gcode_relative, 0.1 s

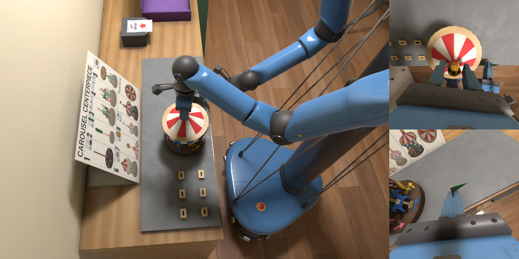R 400 -205 49, 75 -17 -64, -31 -95 -11, 3. L 481 -36 210, 0 0 -100, -20 -98 0, 42. Base. Camera 515 499 1090, -6 -46 -88, -100 8 3

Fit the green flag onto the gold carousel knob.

T1 G91 G1 X0.2 Y-0.2 Z4.5 A0.0 B0.0 C0.0 S0.0
T2 G91 G1 X0.1 Y0.0 Z5.8
